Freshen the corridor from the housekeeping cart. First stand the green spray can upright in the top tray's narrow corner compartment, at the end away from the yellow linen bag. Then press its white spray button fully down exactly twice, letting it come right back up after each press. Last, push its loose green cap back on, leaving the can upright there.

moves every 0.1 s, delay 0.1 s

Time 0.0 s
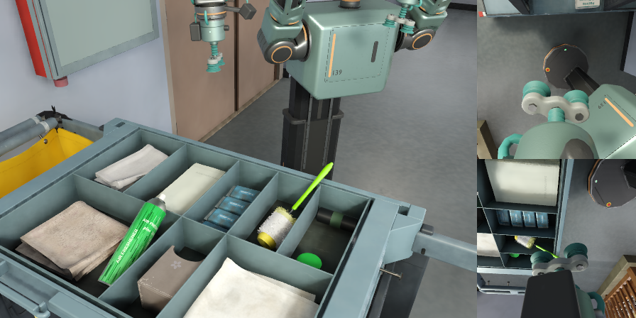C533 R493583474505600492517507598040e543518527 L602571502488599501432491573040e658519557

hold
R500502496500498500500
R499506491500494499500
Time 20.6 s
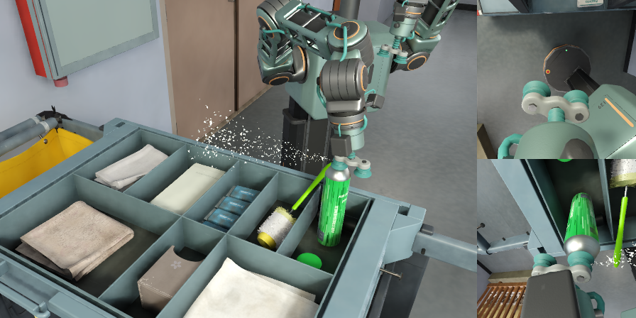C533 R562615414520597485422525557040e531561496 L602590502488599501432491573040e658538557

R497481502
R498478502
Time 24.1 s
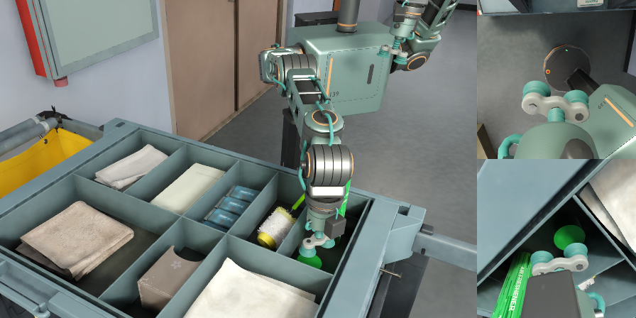C533 R544645396500600498415499447040e540591480 L602590502488599501432491573040e658538557

R499502501500490500500
R498504501501486500500
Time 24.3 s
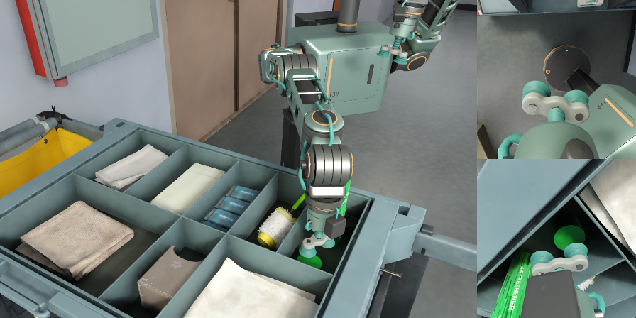C533 R544646396500600498418499443040e539591480 L602590502488599501432491573040e658538557

R498504502501484500500
R499504502501484500500
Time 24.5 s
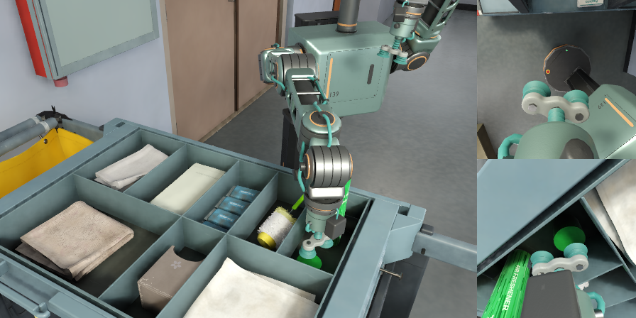C533 R544647396500600499425499434000e539592480 L602590502488599501432491573040e658538557

R499504502500484500500
R498504502500483500500
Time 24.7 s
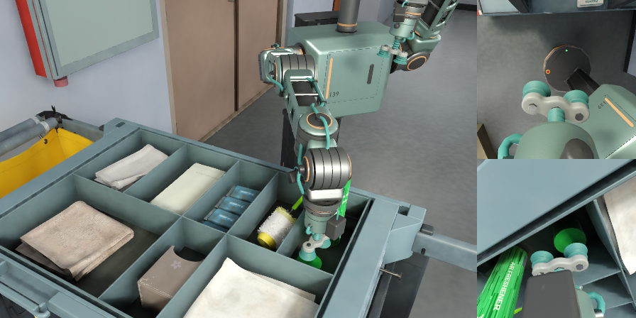C533 R544647396500600499433500426000e538591480 L602590502488599501432491573040e658538557

R498503501501483500500
R499503501501486500500
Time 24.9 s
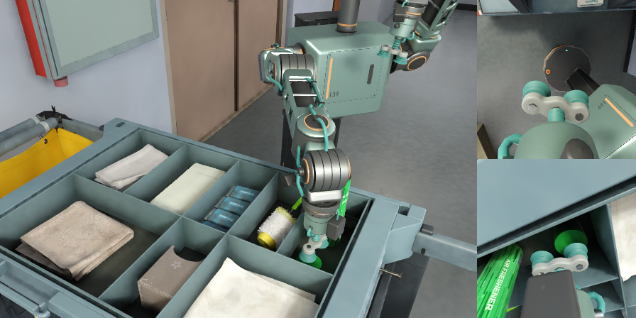C533 R543648397500600500443500418000e538592480 L602590502488599501432491573040e658538557

R499505501500489500500
R499507501500493500500
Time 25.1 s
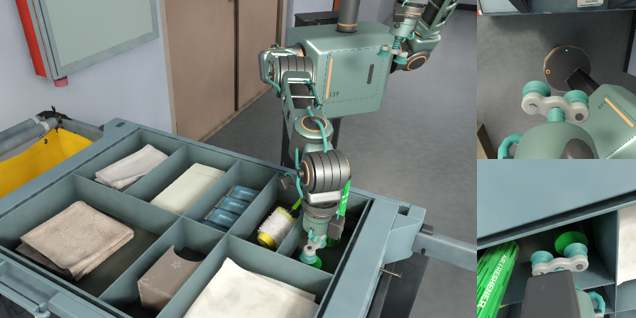C533 R543649397500600500452500412000e537592480 L602590502488599501432491573040e658538557

R500509501
R500509500
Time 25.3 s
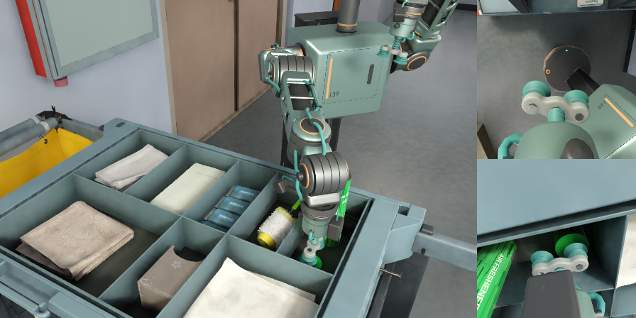C533 R543651397500600500456500410000e537593479 L602590502488599501432491573040e658538557

R500508500
hold
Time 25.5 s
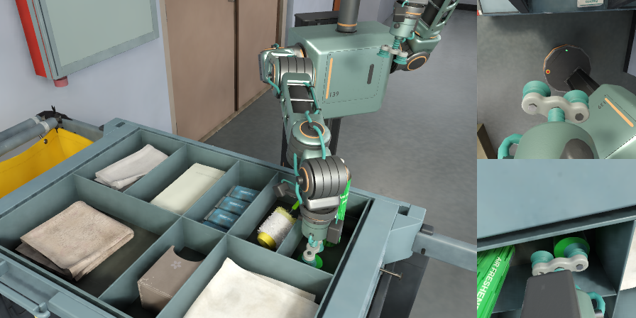C533 R543652397499600499456499410000e538593480 L602590502488599501432491573040e658538557

hold
hold
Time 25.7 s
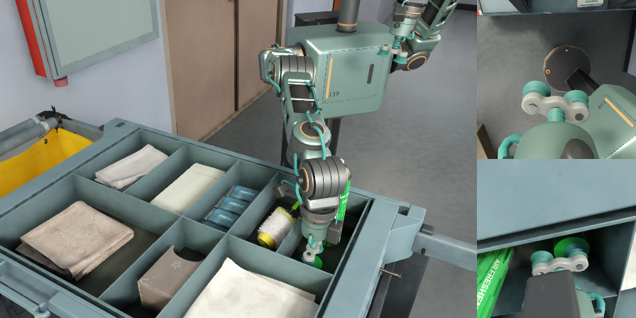C533 R543653397499600498456498410000e538592480 L602590503488599501432491573040e658538557

hold
R501497501
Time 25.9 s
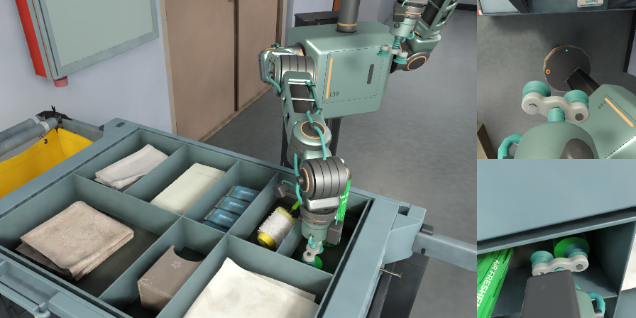C533 R543653397499600498456498410000e538592480 L602590503488599501432491573040e658538557

R501489501
R501474502
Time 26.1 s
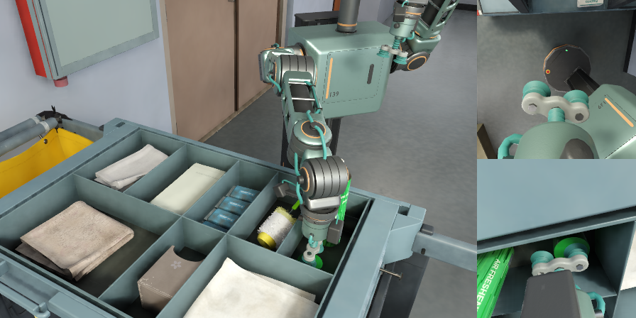C533 R543652397499600498456498410000e538592480 L602590502488599501432491573040e658538557

R501461505
R503452507
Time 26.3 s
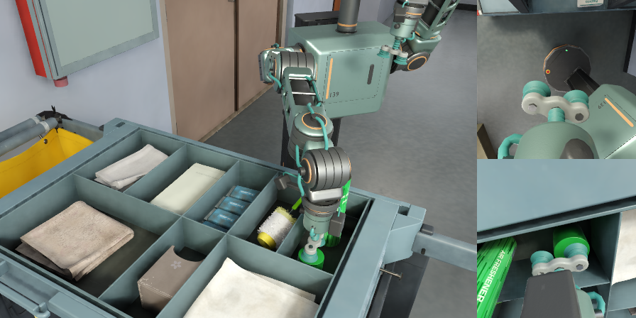C533 R543643397499600498456498410000e538588481 L602590502488599501432491573040e658538557

R504450508
R505449509502500498500
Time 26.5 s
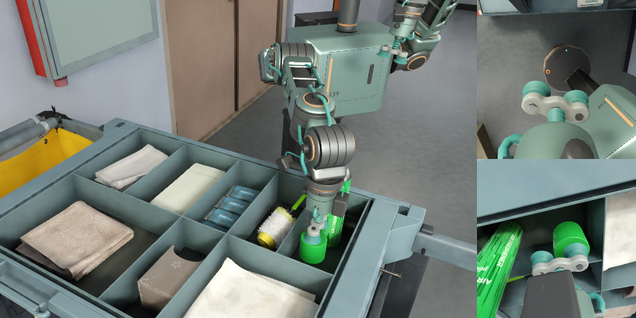C533 R544634398499600498456497410000e538585482 L602590502488599501432491573040e658538557

R505450510501500498500
R505450512500500499500
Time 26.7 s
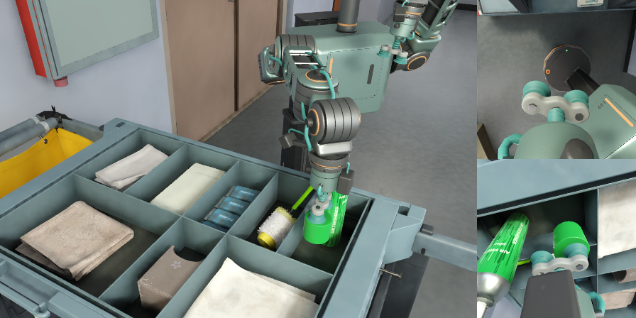C533 R545623400499600497456497410000e538581484 L602590502488599501432491573040e658538557

R506450514500500499500
R509451517
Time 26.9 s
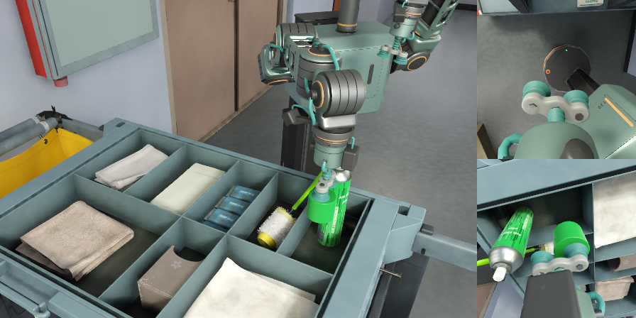C533 R546609403499600495456495411000e538573488 L602590502488599501432491573040e658538557

R511456520
R515468526
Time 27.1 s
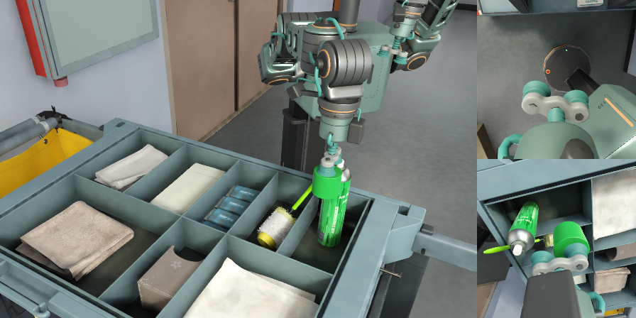C533 R549599407499600494456494411000e539567491 L602590502488599501432491573040e658538557

R518480532505500499500
R519492534506500499500
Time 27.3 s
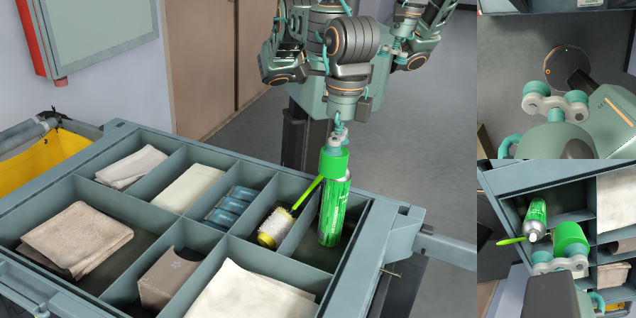C533 R551596412499600495456495411000e540563494 L602590502488599501432491573040e658538557

R517502530
R512506521
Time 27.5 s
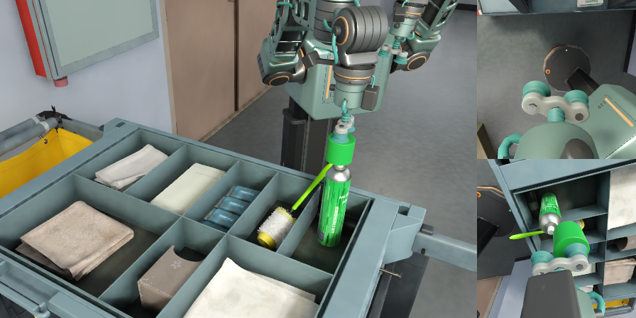C533 R555595419498600497456497410000e542556500 L602590503488599501432491573040e658538557

R507506512
R502504505503500498500
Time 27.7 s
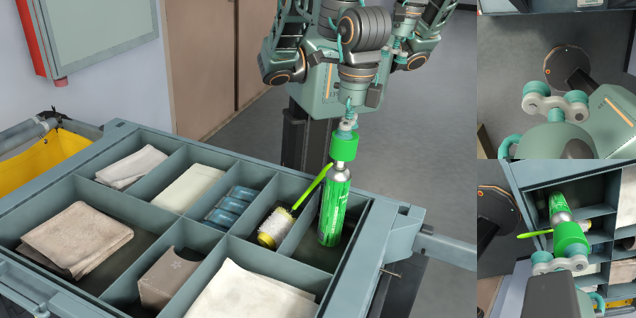C533 R558596423498600498456497410000e544551506 L603590503488599501432491573040e658538557

hold
R499500501503500498500
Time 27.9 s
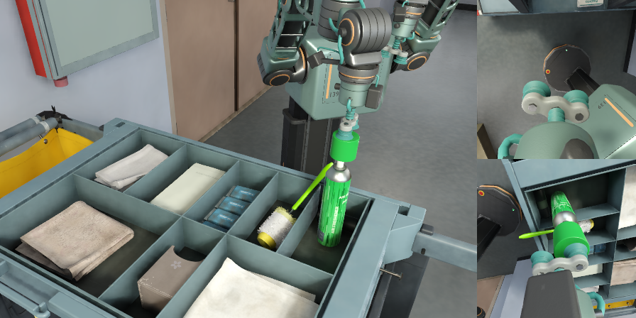C533 R558596424499600498456498410000e544550506 L602590502488599501432491573040e658538557

R500500501
R500501500504500498500
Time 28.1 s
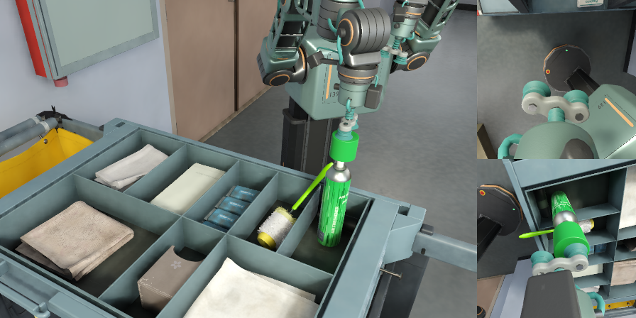C533 R558596424499600499456498410000e543550506 L602590502488599501432491573040e658538557

R500504500
R499507499504501497500
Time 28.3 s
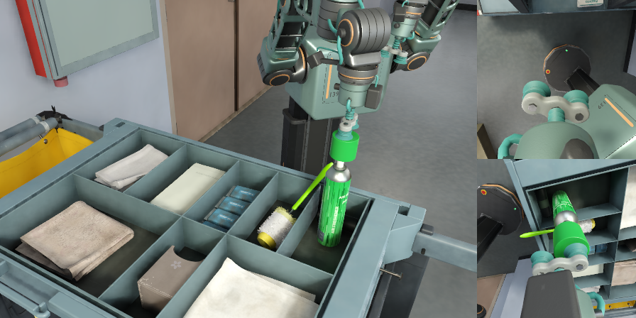C533 R558597424500600500456500410000e543551505 L603590502488599501432491573040e658538557

R498511499504501497500
R498514500504500497500
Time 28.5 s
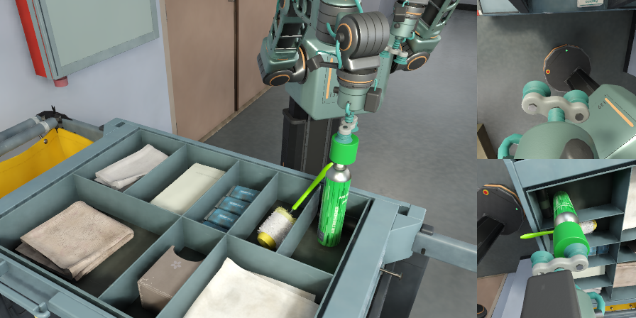C533 R558598423501600501455501411000e543552505 L603590502488599501432491573040e658538557

R499513501
R500511501
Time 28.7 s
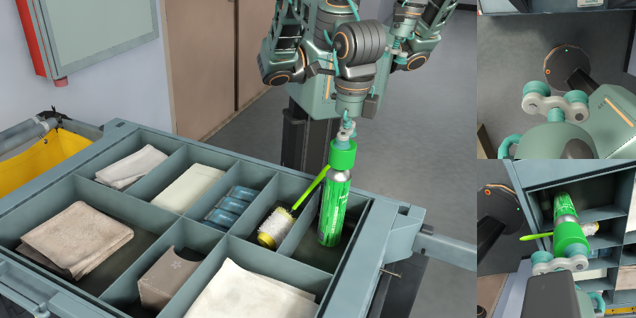C533 R557602423502600502456503410000e542552504 L602590502488599501432491573040e658538557

R501510501
R501510501
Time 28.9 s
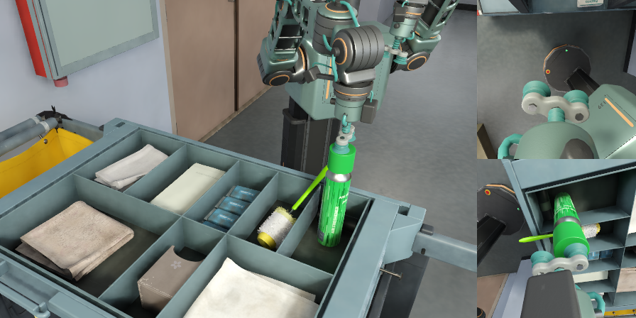C533 R557604423502600502456503410000e542552504 L602590502488599501432491573040e658538557

R500509500
R499508500
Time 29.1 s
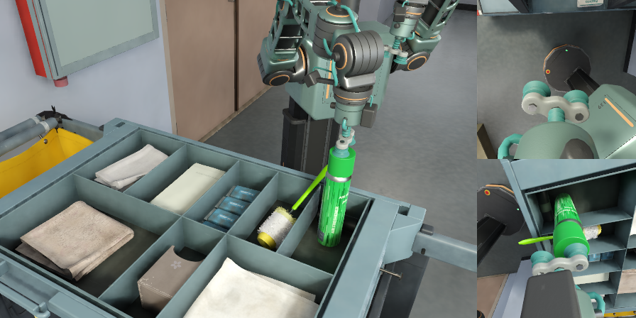C533 R558606423502600502456503410000e542553504 L602590502488599501432491573040e658538557

R500507501
R500508501
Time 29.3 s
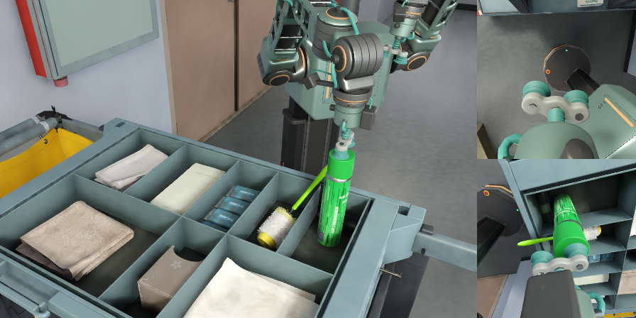C533 R558607424502600502456502410000e542552504 L602590502488599501432491573040e658538557

R500508500
R500507499
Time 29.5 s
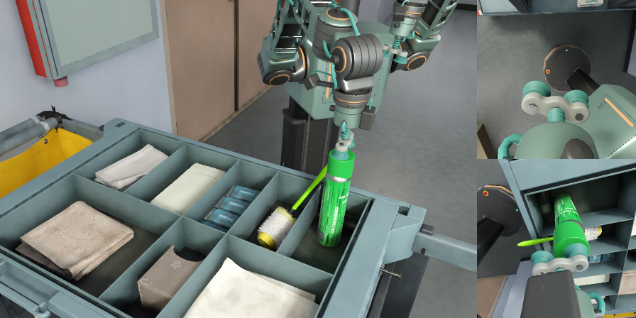C533 R558607424502600501456502410000e543552504 L603590503488599501432491573040e658538557

R499507498
R499506498
R499503499
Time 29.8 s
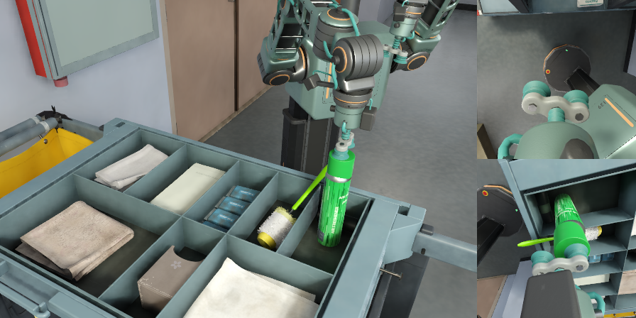C533 R558607424501600501456502410000e543552504 L603590503488599501432491573040e658538557

R499500499
R499497499
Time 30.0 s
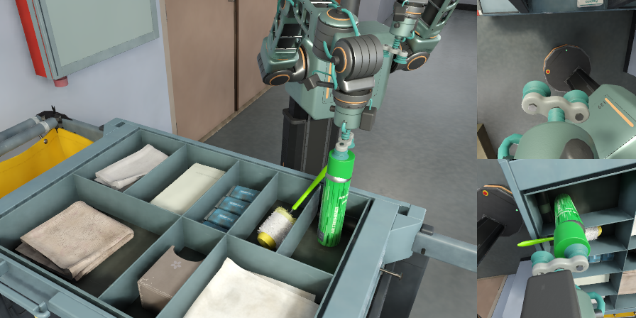C533 R558607424501600502456502410000e543552504 L603590503488599501432491573040e658538557

R500494499
hold
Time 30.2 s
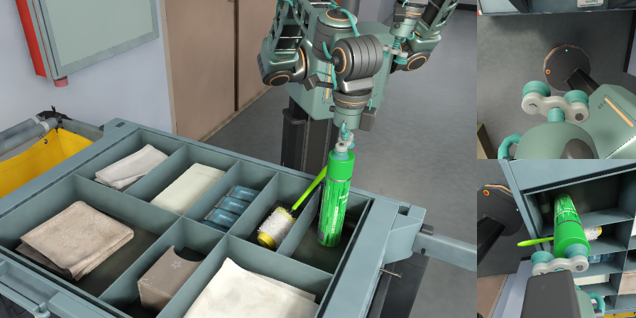C533 R557607423502600503456503410000e542553504 L602590502488599501432491573040e658538557

hold
hold
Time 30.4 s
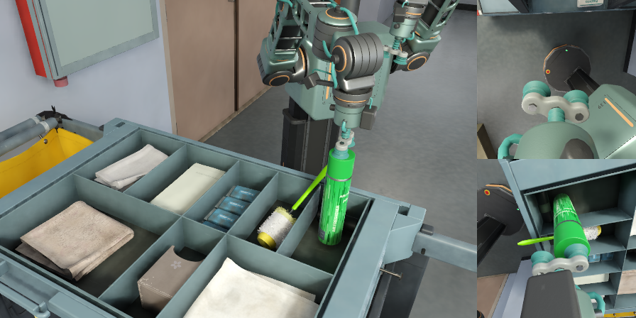C533 R557606423502600503456503410000e542553504 L602590502488599501432491573040e658538557

hold
hold
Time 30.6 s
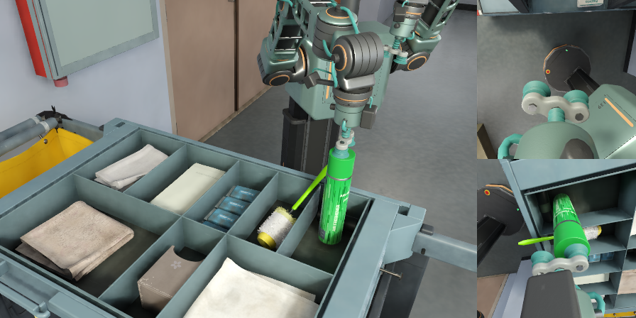C533 R558606423502600502456503410000e542553504 L602590502488599501432491573040e658538557

R500503501
R500506501
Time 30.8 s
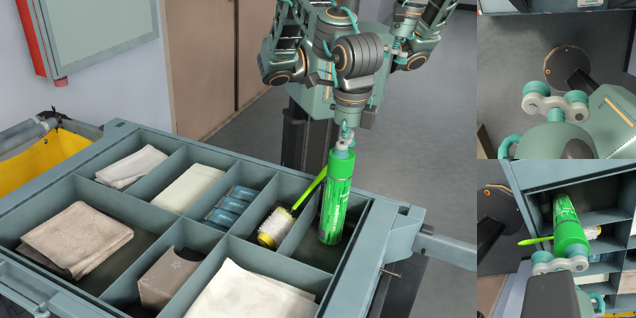C533 R557606423502600502456503410000e542553504 L602590502488599501432491573040e658538557

hold
R500503501501500500530
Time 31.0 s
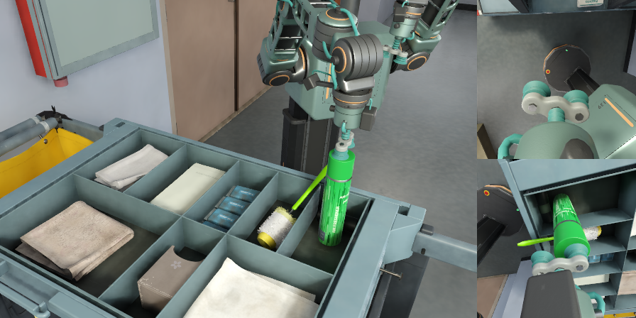C533 R558607423502600502456503410000e543552504 L602590502488599501432491573040e658538557

R500503500501500500500
hold
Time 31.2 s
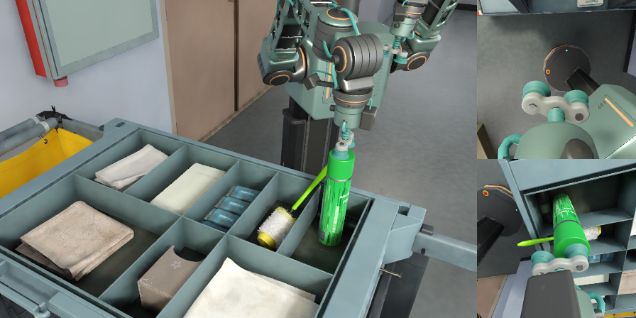C533 R558607424501600501456501410000e543552504 L603590503488599501432491573040e658538557

hold
hold
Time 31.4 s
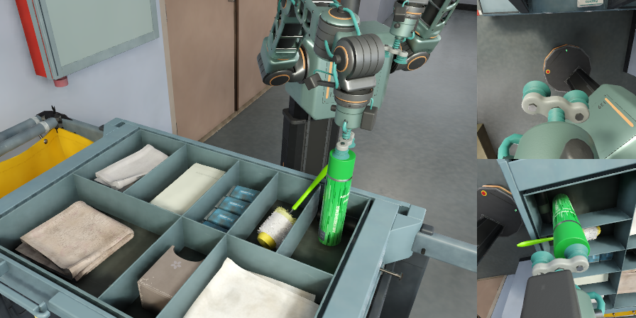C533 R558607424501600501456501410040e543552505 L603590503488599501432491573040e658538557

hold
hold
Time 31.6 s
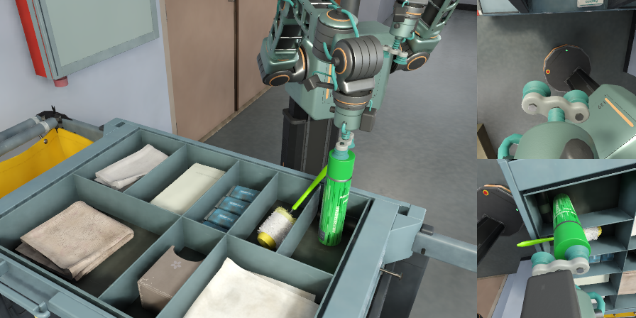C533 R557608423502600502456503410040e543552504 L602590502488599501432491573040e658538557

hold
R500500500
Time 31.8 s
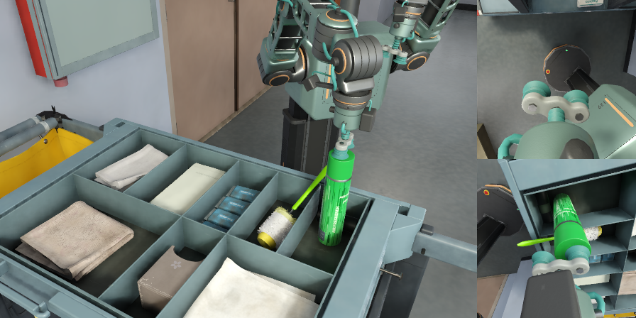C533 R558607424502600502456503410040e543553504 L602590502488599501432491573040e658538557

R499498500
R499493500
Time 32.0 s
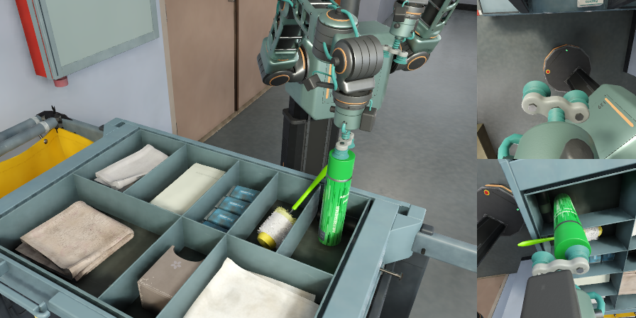C533 R558607424502600503456503410040e543552504 L602590502488599501432491573040e658538557

R499487503498500500500
R499483507495500499500
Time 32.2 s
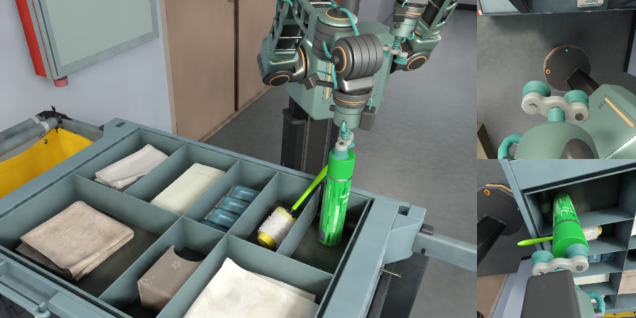C533 R557606424502600502456503410040e542551505 L602590502488599501432491573040e658538557

R499480513490500499500
R498479519487500498500
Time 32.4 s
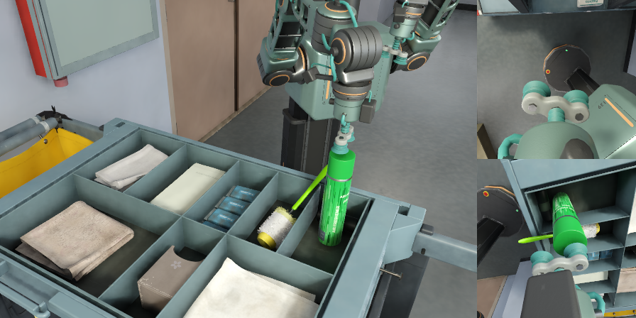C533 R557603425502600499456500410040e542550507 L602590502488599501432491573040e658538557

R497479523485500498500e497469547
R496480524484500498500e496471550
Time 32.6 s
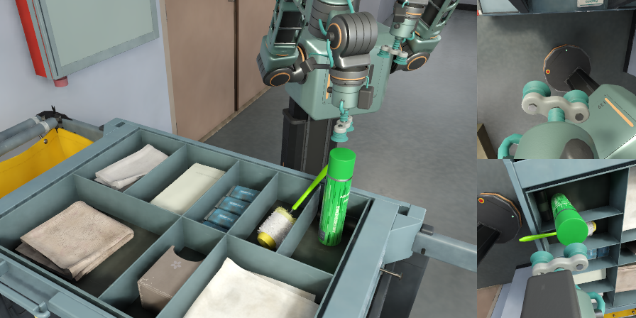C533 R557597430504599487455490411040e542540521 L602590502488599501432491573040e658538557

R496482522484500498500
R497484519485501498500
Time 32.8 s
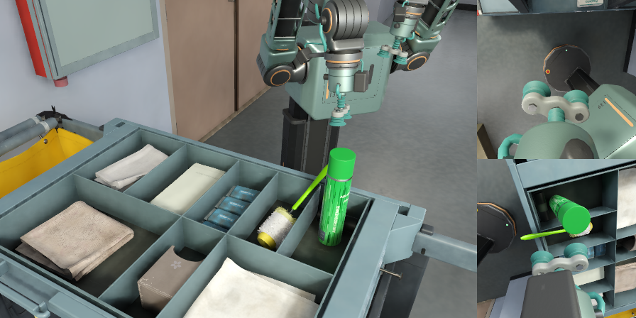C533 R555593435506596474455480413040e542535531 L602590502488599501432491573040e658538557

R498488514489501498500
R499492510494500499500
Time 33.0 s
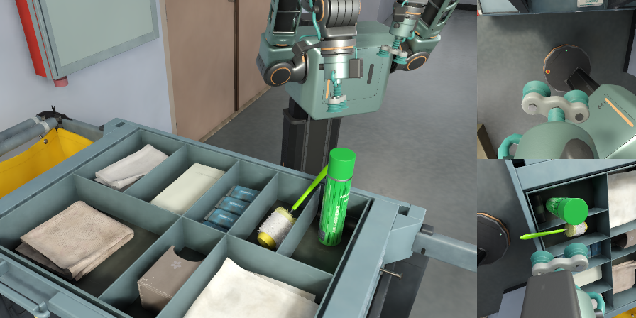C533 R555590439507593464454471416040e541532538 L602590502488599501432491573040e658538557

R499497504497500500500
R499500500499500500500
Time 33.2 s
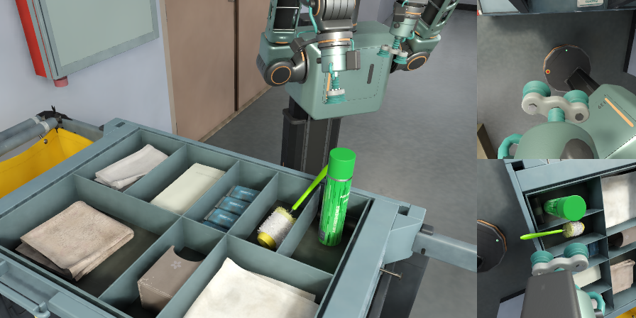C533 R555589441508592461454468417040e541531541 L602590502488599501432491573040e658538557

hold
R500500500
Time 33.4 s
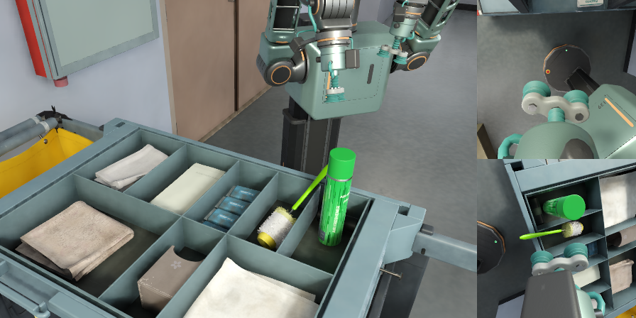C533 R555589440508591460454468417040e541531541 L602590502488599501432491573040e658538557

hold
hold
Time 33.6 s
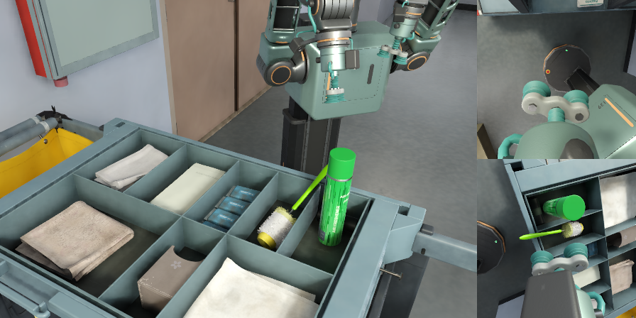C533 R554589440508591460454468417040e541531541 L602590502488599501432491573040e658538557

hold
hold
